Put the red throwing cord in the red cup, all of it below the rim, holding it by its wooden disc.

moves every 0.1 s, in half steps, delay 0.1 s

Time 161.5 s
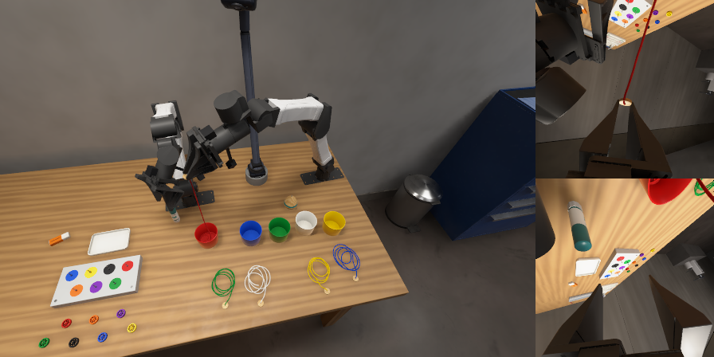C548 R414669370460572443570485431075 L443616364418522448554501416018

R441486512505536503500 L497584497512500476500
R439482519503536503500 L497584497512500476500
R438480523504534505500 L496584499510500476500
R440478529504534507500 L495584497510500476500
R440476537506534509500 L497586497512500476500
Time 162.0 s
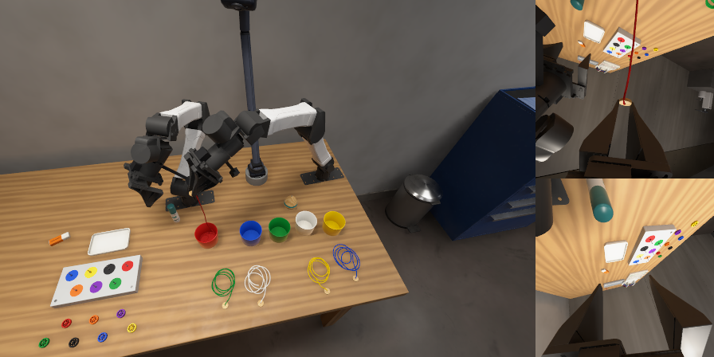C548 R398666377440572466543493410075 L443634364423541451554501416018

R445474542506532507500 L498586499512500476500
R450474543506532507500 L498584499511500478500
R459476540506526507500 L499582496509500479500
R468480534504520505500 L499582498509500479500
R477482523504514505500 L499584498511500478500
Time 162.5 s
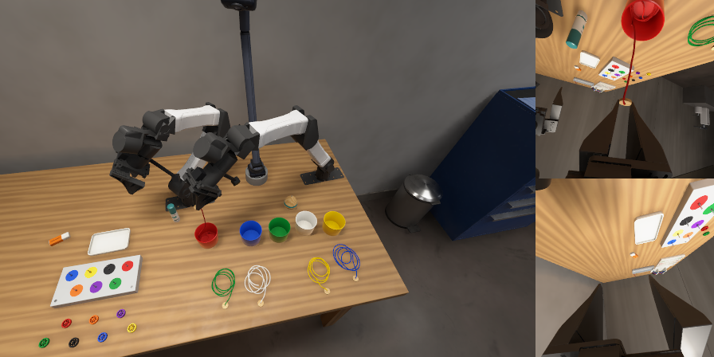C548 R386662389428569491515502401075 L442652363430557456554501416018

R485486512501508504500 L499584498509500481500
R489488505501502504500 L498584499509500481500
L502582499509500481500
L502582499509500481500
L502572501506500484500
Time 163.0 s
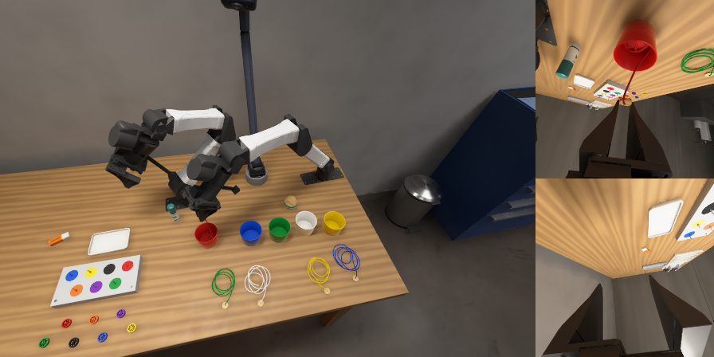C548 R384661392427568496510505401075 L442670363438568461554502416018

L502554499503500487500
L502538499502500491500
L502530501502502493500
hold
hold
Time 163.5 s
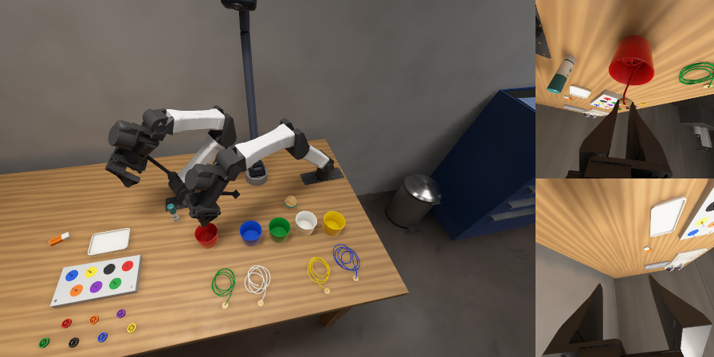C548 R384661392427568497509505401075 L442676363441572463554501416018

hold
hold
L498530492501500496500
L493540483
L489562489505502495500
L492578492506502492500
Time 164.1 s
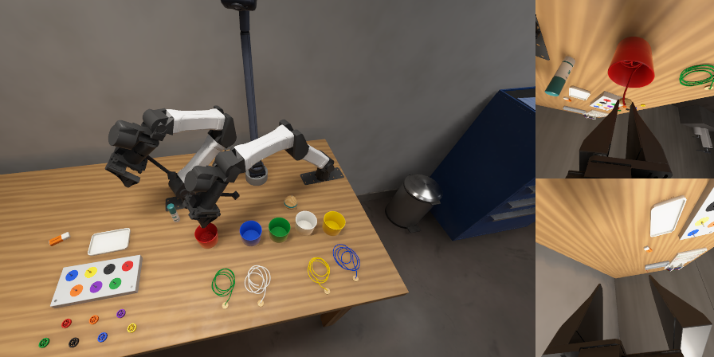C548 R384661392427568497509505401075 L442679362442573463555501416018

L494576491504502493500
L495570489503502495500
L499570490503500495500
L502572493
L503566497
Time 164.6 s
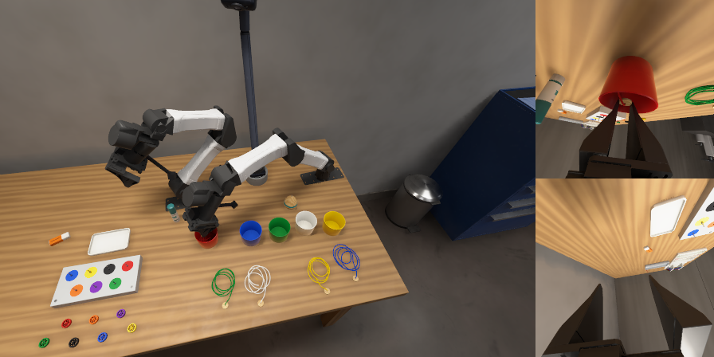C548 R384661392427568497509505401075 L440692360445576465554501416018

L504552499503502495500
L503536497
hold
hold
hold
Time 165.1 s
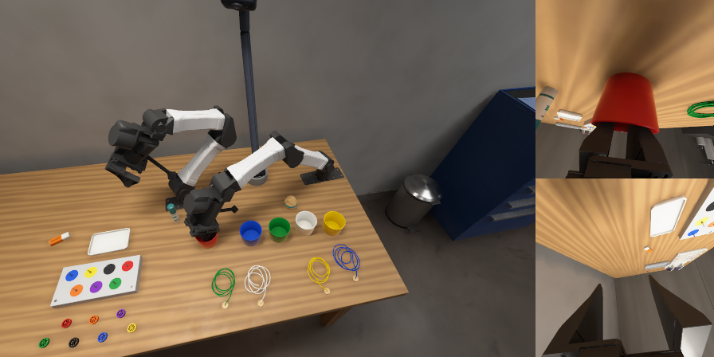C548 R384661392427568497509505401075 L440699361446577466554501416018

L501522498501500498510
L501522498501500498506
hold
hold
L501514498
L501502496
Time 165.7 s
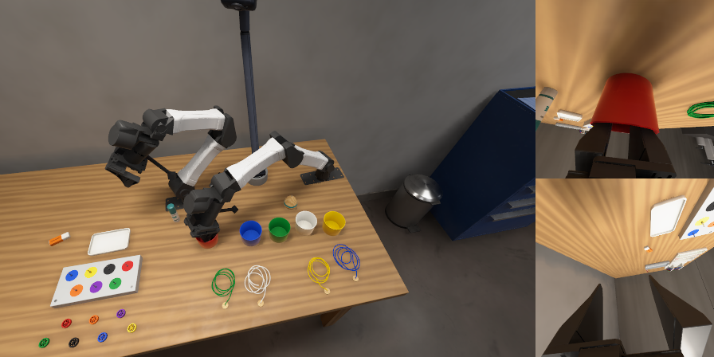C548 R384661392427568497509505401075 L440699361446577466554501416024

L503480497500500500500
L503450497499500502500
L506426500497500503500
L504398501495500505500
L504380501492498508531
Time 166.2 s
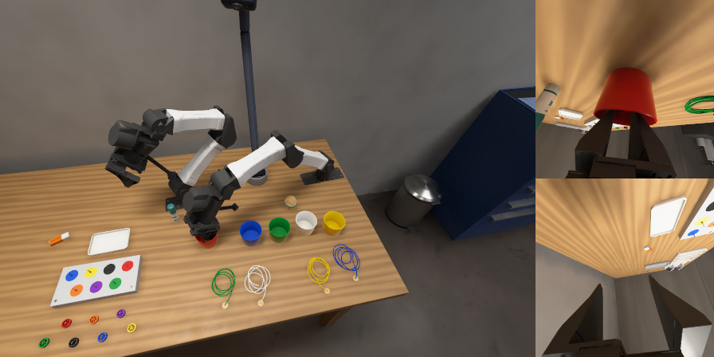C548 R384661392427568497509505401075 L441694361447578467554501416024

L506372500491498511500
L510382499492498510539
L509408504494498508500
L508436506495500505500
hold
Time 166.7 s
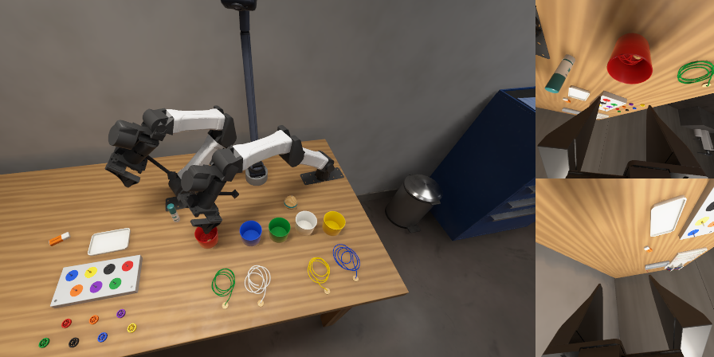C548 R384661392427568497509505401075 L442673362443574463554500416075

L505480505
hold
hold
hold
hold
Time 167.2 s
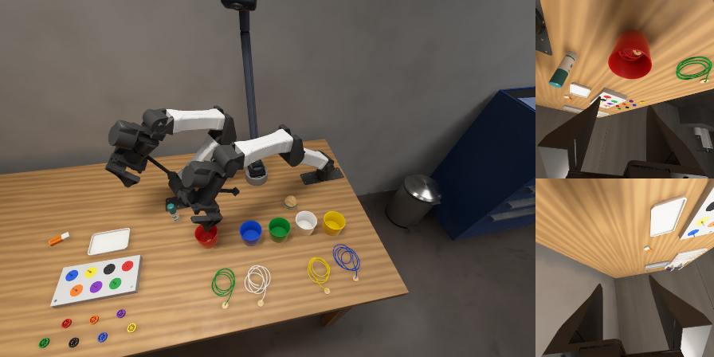C548 R384661392427568497509505401075 L443672362443573463555500416075

hold
hold
hold
hold
hold
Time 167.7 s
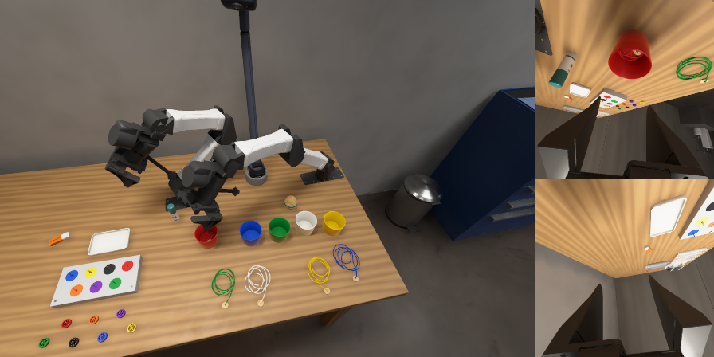C548 R384661392427568497509505401075 L443672362443573463555500416075

done
